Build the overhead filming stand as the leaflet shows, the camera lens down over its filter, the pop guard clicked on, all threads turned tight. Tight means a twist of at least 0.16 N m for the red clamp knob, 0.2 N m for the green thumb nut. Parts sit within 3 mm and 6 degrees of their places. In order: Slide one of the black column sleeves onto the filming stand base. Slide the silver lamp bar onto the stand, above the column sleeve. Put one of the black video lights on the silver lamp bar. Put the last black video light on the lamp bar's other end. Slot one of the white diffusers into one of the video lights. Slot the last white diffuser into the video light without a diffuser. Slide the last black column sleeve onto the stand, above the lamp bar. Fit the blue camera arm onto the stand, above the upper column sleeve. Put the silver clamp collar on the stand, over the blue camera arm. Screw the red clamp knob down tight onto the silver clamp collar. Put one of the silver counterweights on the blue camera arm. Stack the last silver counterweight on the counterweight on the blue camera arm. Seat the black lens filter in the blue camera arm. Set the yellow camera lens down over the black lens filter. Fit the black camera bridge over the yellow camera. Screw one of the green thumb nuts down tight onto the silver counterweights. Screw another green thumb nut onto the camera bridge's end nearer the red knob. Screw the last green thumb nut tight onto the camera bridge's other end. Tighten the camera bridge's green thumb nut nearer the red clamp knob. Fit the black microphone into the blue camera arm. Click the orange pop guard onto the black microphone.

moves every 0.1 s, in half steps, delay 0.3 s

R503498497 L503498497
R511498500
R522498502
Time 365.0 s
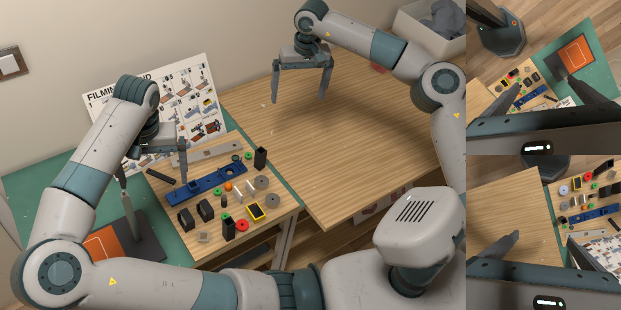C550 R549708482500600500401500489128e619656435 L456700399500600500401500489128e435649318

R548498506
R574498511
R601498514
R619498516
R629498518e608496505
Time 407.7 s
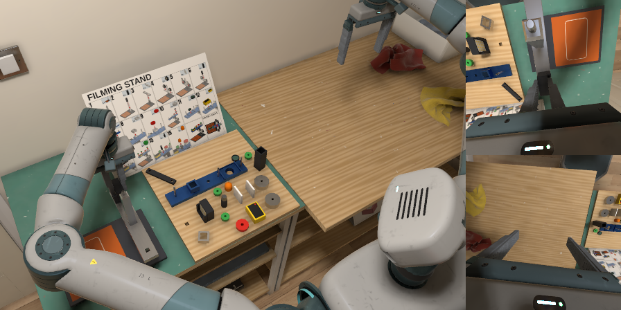C550 R598696517500600500411500455128e654651457 L422746425500600500414500448023e422679339

hold
L502498499500500500513
hold
hold
hold
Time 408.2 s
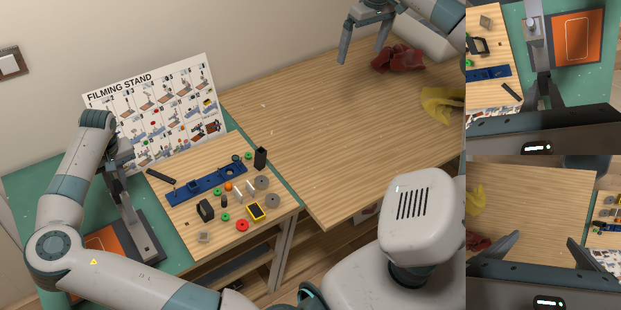C550 R598696517500600500411500455128e654651457 L422746425500600500414500448024e422679339

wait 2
L499486498
L501470497
L504440498
L514420498
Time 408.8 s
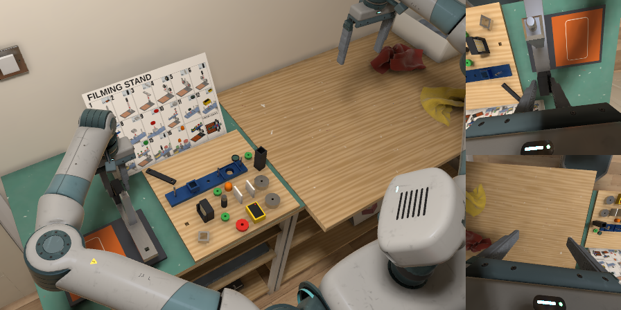C550 R598696517500600500411500455128e654651457 L422746426500600500414500448036e422679339

L549424499e512462512
L586444499e512464512
L614478498
L625504498500500500504
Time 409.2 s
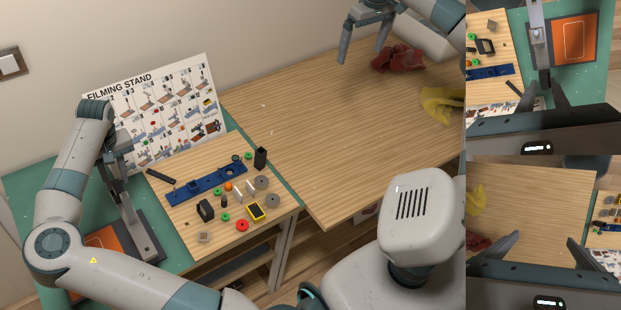C550 R598696517500600500411500455128e654651457 L425735426500600501415500448036e423675340

L625532498
L620552498499500498500
L616564498e510518541
L616570498e513520547
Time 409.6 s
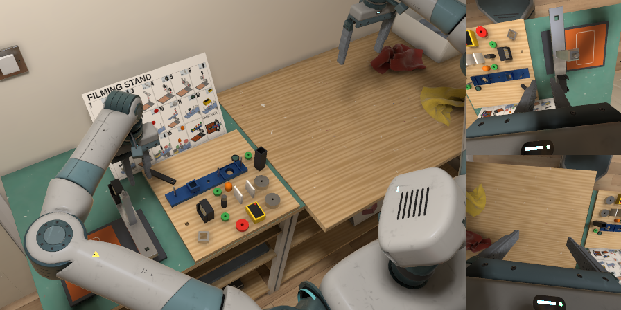C550 R598696517500600500410500455128e654651457 L445734426499600501414499448040e424672342

L614572498e517520551
L611574497
L602570497
L592564497
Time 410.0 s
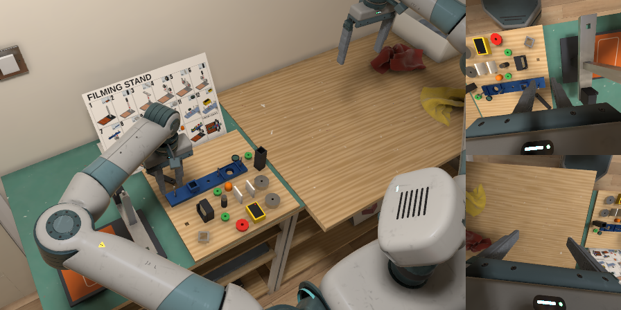C550 R598696517500600500411500455128e654651457 L465746425499600500415499448040e426675349

L568550498
L546534496
L525518498
hold
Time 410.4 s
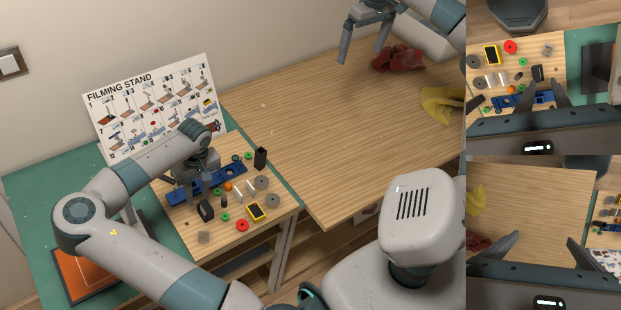C550 R598696517500600500411500455128e654651457 L481757425499600500415499448040e429679358

hold
hold
hold
L499508498
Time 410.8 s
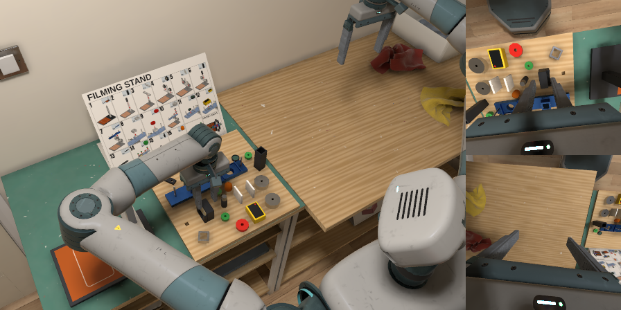C550 R598696517500600500411500455128e654651457 L484760425500600500414500448040e430680360

L500520496500498500500
L500534496
L501544497
L499542498
L499536498
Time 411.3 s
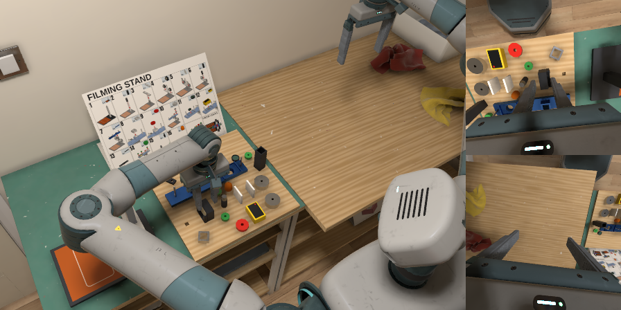C550 R598696517500600500410500455128e654651457 L484763425500600500415500447040e430682360

L499520498
hold
hold
hold
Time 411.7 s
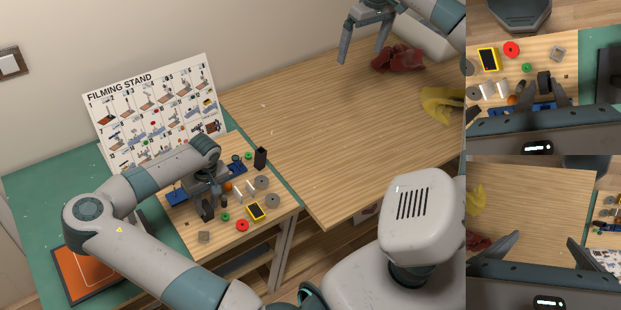C550 R598696517500600500411500455128e654651457 L484770425500600500415500447040e430686361

L501498497502500499460
hold
hold
L499498498500500500500
hold
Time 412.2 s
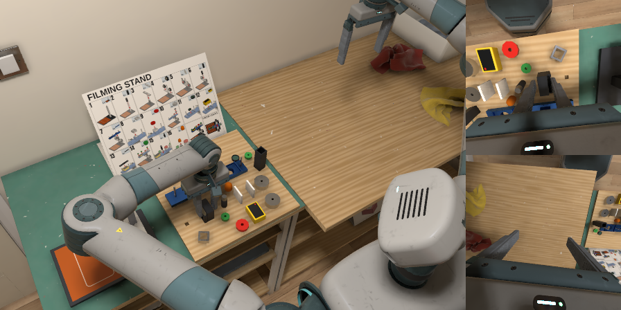C550 R598696517500600500411500455128e654651457 L484770425500600500415500447023e430687361

hold
L499488498e504488505
L498472496
L490448487
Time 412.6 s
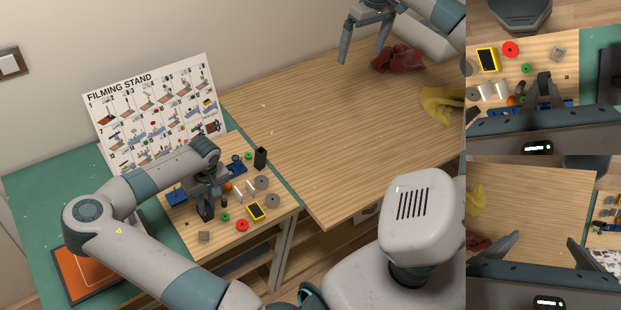C550 R598696517500600500410500455128e654651457 L484770425500600500415500447023e430687361

L480430472
L460422451
L446424432
L433430417
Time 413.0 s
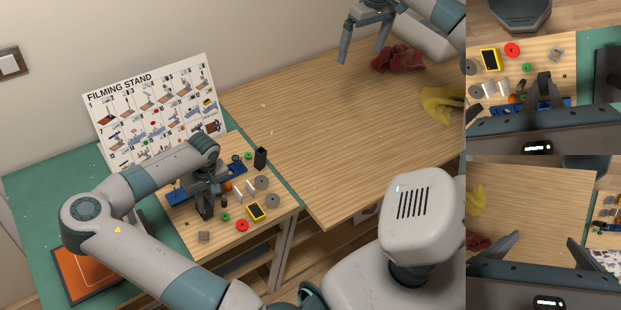C550 R598696517500600500411500455128e654651457 L482763423500600501415500447023e429682358

L428434411e468476392
L426436409
L426440409
L425444408
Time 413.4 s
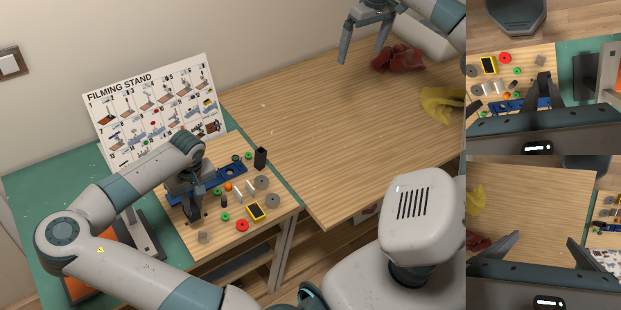C550 R598696517500600500411500455128e654651457 L472751411500600501415501448023e422677340

L425450408498502501500
L429464412
L434480419
L451494438
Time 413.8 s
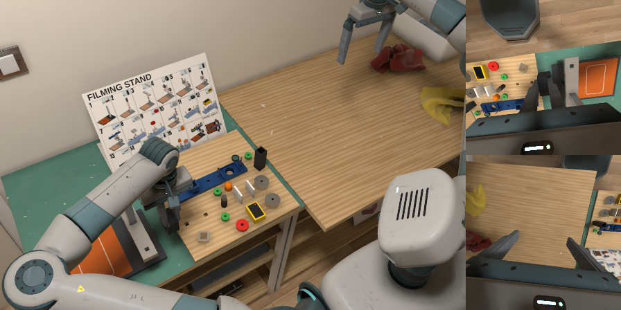C550 R598696517500600500410500455128e654651457 L459741395500600501415501448023e418676319

L466502455
L484502476
Le500498496
hold
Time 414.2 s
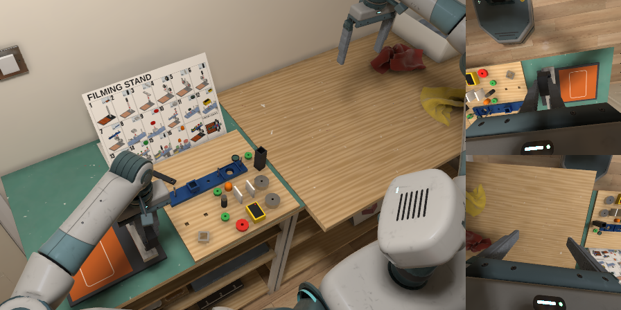C550 R598695517500600500410500455128e654651457 L449739384500600501414501448023e417680305

hold
hold
L501506497
L501512497
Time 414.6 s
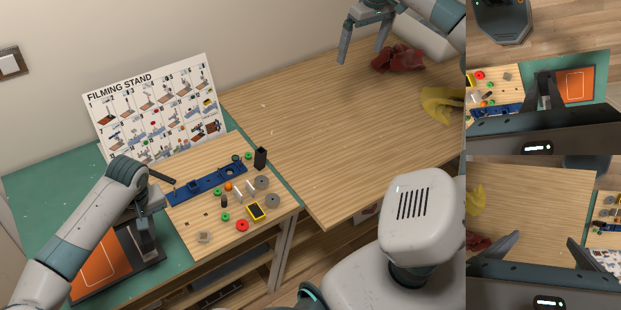C550 R598696517500600500411500455128e654651457 L448739383500600500414500448023e417680303

L501516497
L501514497
L503514497
L503516497
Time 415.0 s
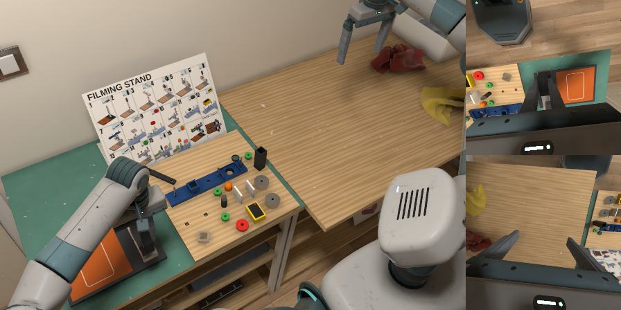C550 R598696517500600500411500455128e654651457 L448741383500600500414500448023e417681303

L502518499
L502518499
L502512499
hold
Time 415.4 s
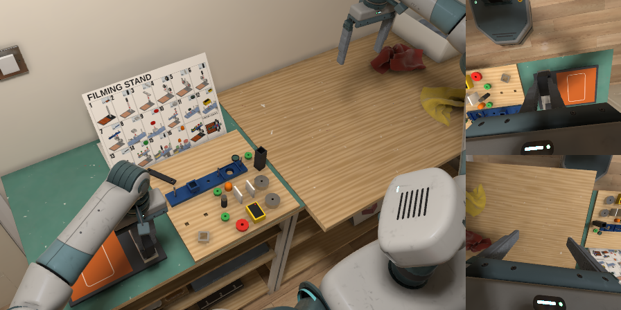C550 R598696517500600500411500455128e654651457 L448744382500600500414500448023e417682303

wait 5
L504498498
hold
hold
hold
L501498497500498500513
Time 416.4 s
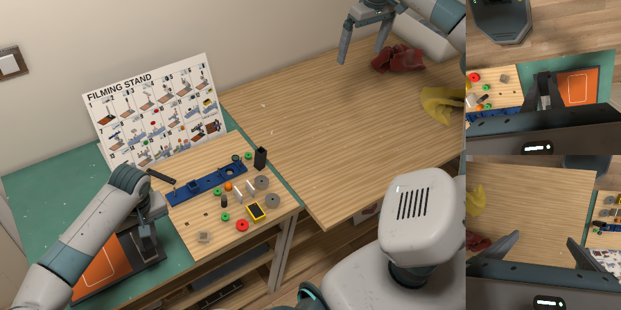C550 R598696517500600500411500455128e654651457 L448746382500600500414500448023e417682303

hold
hold
hold
L502500499
hold
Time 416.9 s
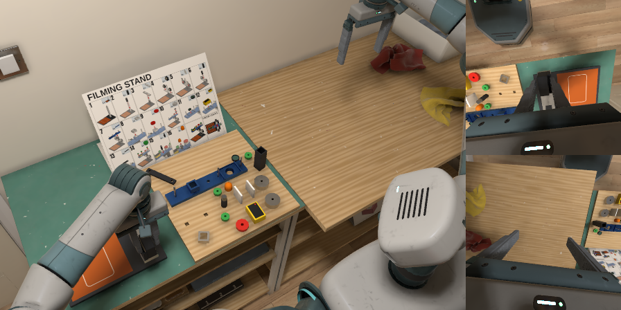C550 R598696517500600500411500455128e654651457 L448746382500600500415500447036e417683303

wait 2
L502486499
L502472499
L503444501
L509424505e504466516
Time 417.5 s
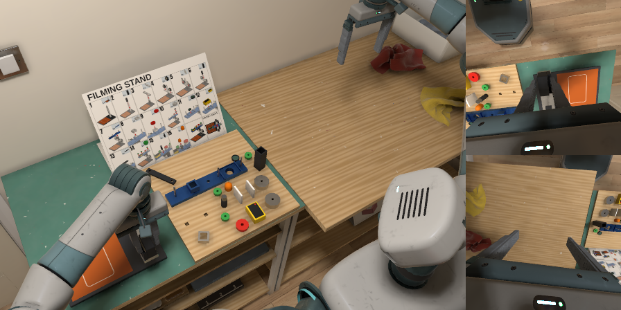C550 R598696517500600500411500455128e654651457 L448746382500600500415500447036e417682303

L530426526e506456545
L556444551e508450577
L577476572
L588502583500502500486
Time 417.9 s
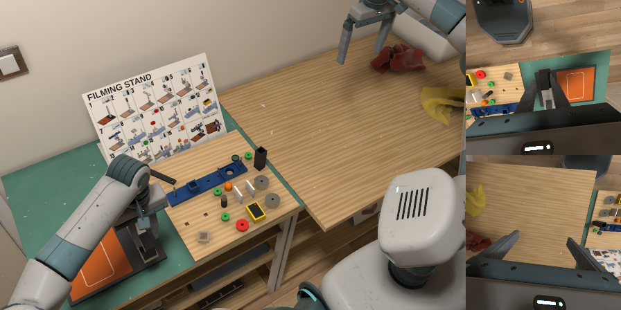C550 R598696517500600500410500455128e654651457 L450735384500600501415500447036e418678305

L589524584
L589536584
L587542581
L587546581e535496622
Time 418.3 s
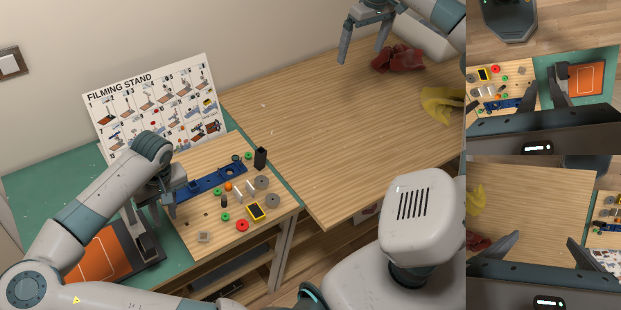C550 R598696517500600500410500455128e654651457 L464734397500600500415500448022e420671324

L587548581e538504618
L586548582e544508618
L585550580e547518615
L584550578e552520610
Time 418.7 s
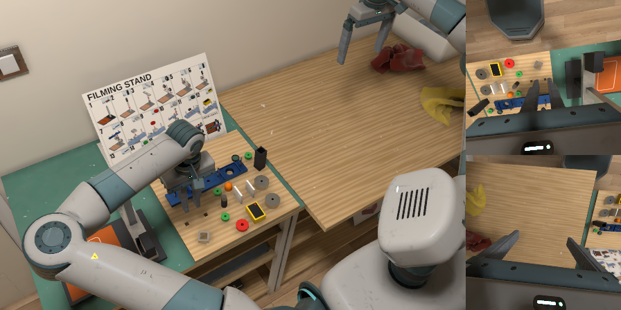C550 R598696517500600500411500455128e654651457 L479742412500600500415500448022e425671345

L584552578e558524608
L583552576
L577550572
L567546563
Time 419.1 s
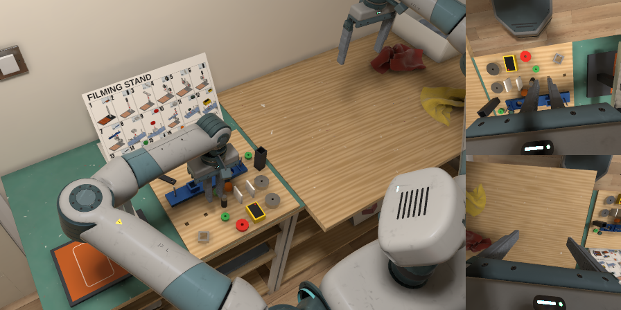C550 R598696517500600500411500455128e654651457 L493751426500600500415500448022e435673365

L550536548
L533524532
L517512515
hold
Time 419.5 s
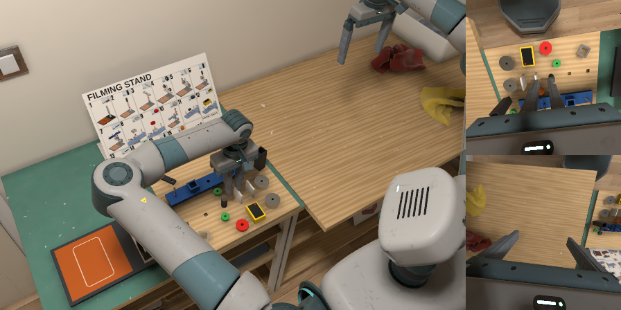C550 R598696518500600500411500455128e654651457 L506759437500600500414500448022e444678380

hold
hold
L499498498500500500500
L499500498
L499512498
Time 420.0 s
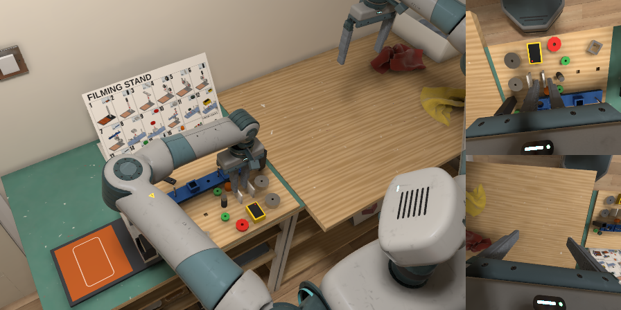C550 R598696517500600500411500455128e654651457 L508761440500600500415500448022e446679382

L498524496
L498534496
L498536496
L498526496
hold
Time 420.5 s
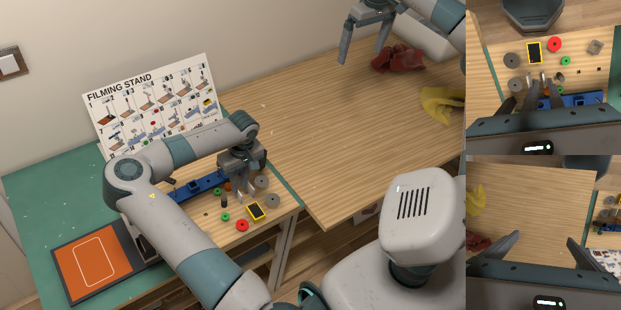C550 R598696517500600500410500455128e654651457 L508763440500600500415500448022e446682382

L499502498
hold
L499498498500500500478
hold
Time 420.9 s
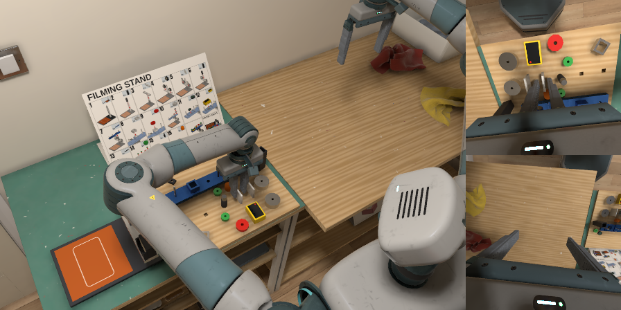C550 R598696517500600500411500455128e654651457 L508768440500600500415500448022e446684383

hold
hold
hold
hold
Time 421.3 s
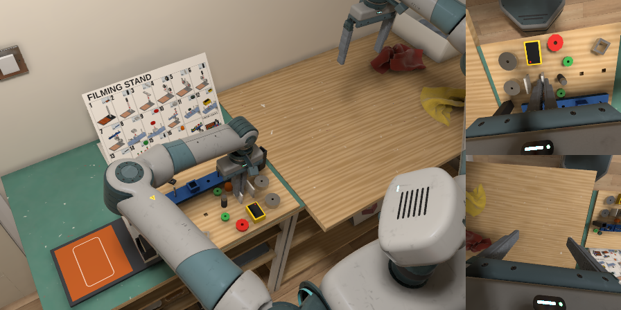C550 R598696517500600500411500455128e654651457 L508768440500600500415500448005e446684383

hold
hold
L498498496
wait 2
L498486496e503490501
L497470497e501480497
L487442495e495464487
L474418494
L452404488
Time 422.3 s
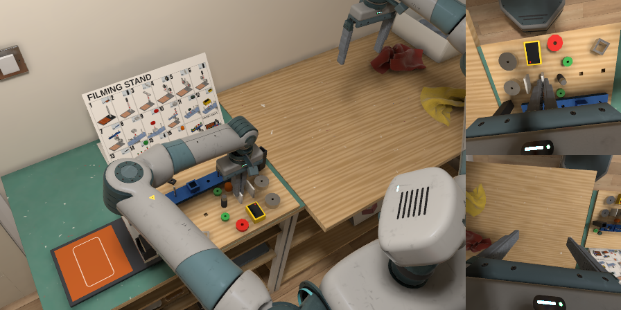C550 R598696517500600500411500455128e654651457 L508766439500600500414500448005e446682382

L429402484
L405416479
L389432477
L379446474e454484426
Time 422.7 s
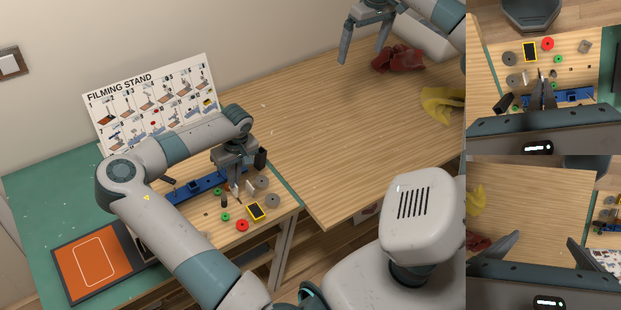C550 R598696517500600500411500455128e654651457 L501751438500600500415500448005e442674376

L375452474e456488425
L375454474e462490429
L376454473e466494434
L375456474e470498439
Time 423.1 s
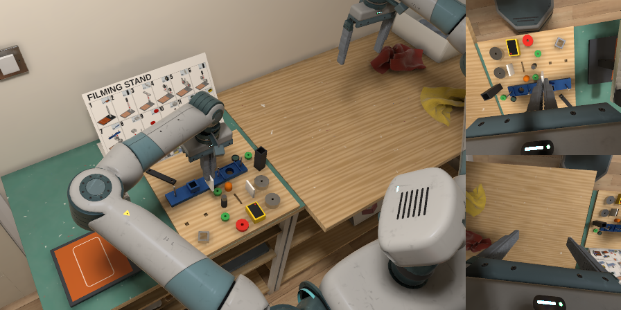C550 R598696517500600500411500455128e654651457 L480741435501600500414501448005e434671363

L375458474e474498443
L375460474e479498448
L374462472e483498453
L372462473
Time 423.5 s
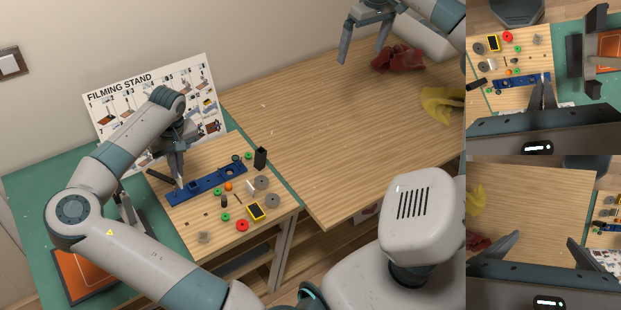C550 R598696517500600500411500455128e654651457 L459733431501600500414501448005e428670351

L375466474501502502500
L380476476
L391488478
L416500480
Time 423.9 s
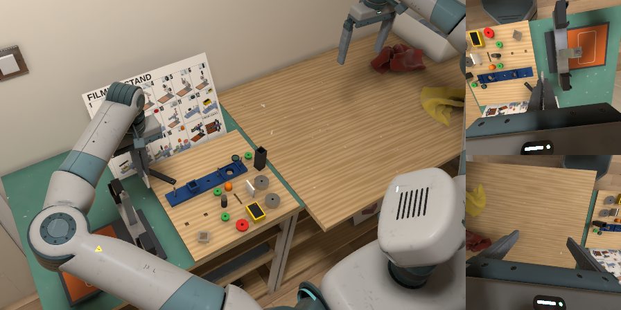C550 R598696517500600500410500455128e654651457 L436727427501600500414501448005e425670342

L445504486
L471504493e500500500
hold
hold
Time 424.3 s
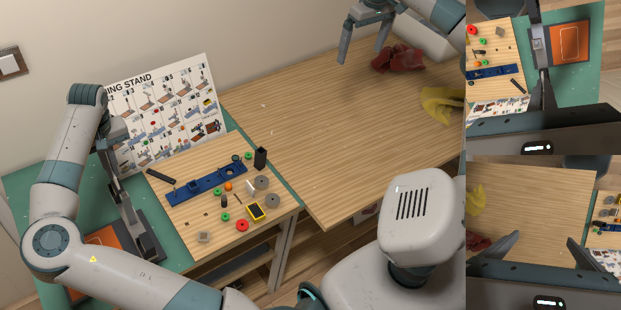C550 R598696517500600500411500455128e654651457 L420726424501600500414501449005e423672339

hold
hold
hold
hold
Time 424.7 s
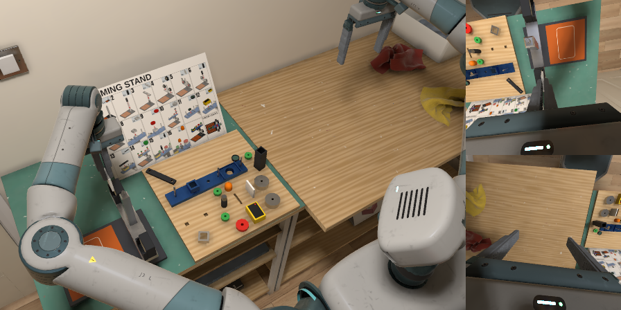C550 R598696517500600500411500455128e654651457 L419726423500600500414500449005e423671338

L504498498
hold
L504498498
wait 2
L501506497
L501514497
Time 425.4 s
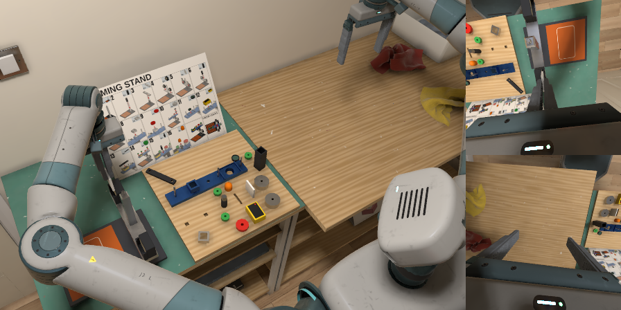C550 R598696517500600500411500455128e654651457 L419726423500600500414500449005e423671338

L501520497500498500500
L502518499
L502518499
L501520497
L503532497
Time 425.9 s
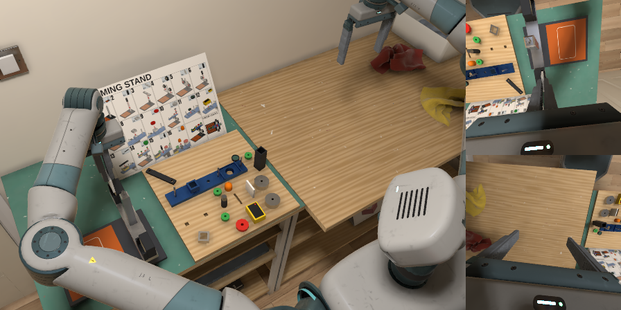C550 R598696517500600500411500455128e654651457 L419729423500600500414500448005e423672338

L501540497
L502542499
L502532499
L502520499
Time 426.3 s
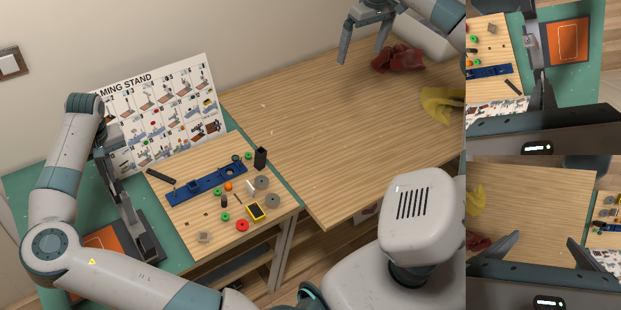C550 R598696517500600500411500455128e654651457 L419734423500600500414500448005e422675338

hold
L501500497
hold
hold
